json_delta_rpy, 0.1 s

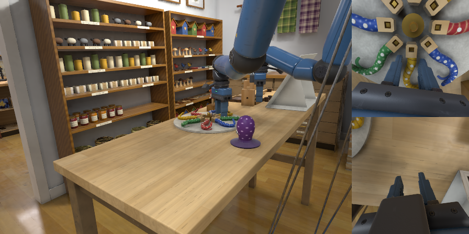R 473 -283 74, 0 0 -100, 56 -83 0, 34. L 528 -83 24, 0 0 -100, 97 -26 0, 34. Base. Camera -167 661 285, 79 -56 -25, -59 -81 -5

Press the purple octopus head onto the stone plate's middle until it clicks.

{"left": {"position": {"x": -0.2, "y": 0.0, "z": 2.7}}}
